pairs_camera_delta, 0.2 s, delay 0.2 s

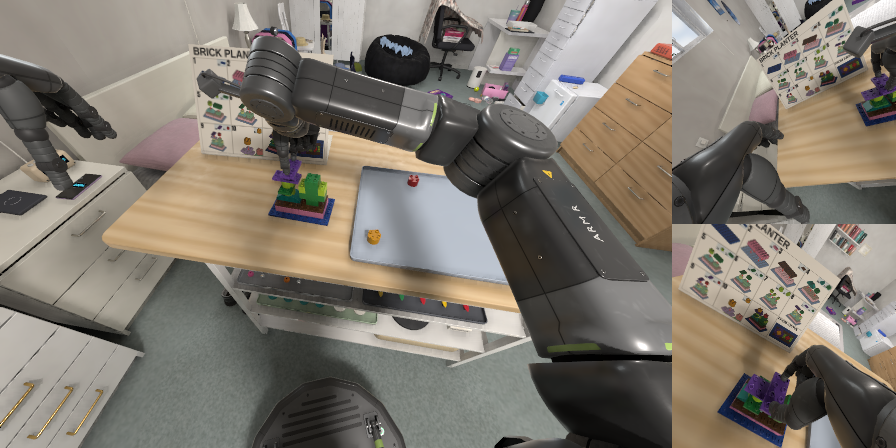R -101 -139 501, -13 62 77, 17 -75 64, 21, tips 15 22 125, 15 71 126, 6 45 63, -10 42 56, -22 42 51. L -342 -97 307, -3 64 77, 20 76 -62, 96, tips 15 12 123, 21 -106 124, 4 -106 125, -13 -107 122, -28 -104 102. Base. Head -11 40. Camera 448, 4 -64 -77

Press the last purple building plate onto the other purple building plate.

R: position x=-16 y=+3 z=+12 rotation rx=+0.0 ry=+0.3 rz=+0.8 grip=-15 thumb thumb_x=+1 thumb_y=+13 thumb_z=-3 index index_x=+2 index_y=-14 index_z=-3 middle middle_x=+0 middle_y=+0 middle_z=+1 ring ring_x=-1 ring_y=+0 ring_z=+1 little little_x=+1 little_y=+0 little_z=+0 | L: position x=+1 y=+0 z=+0 | base forward=+0 left=+0 turn_left=+0.0 | head pan=+0.1 tilt=+0.0
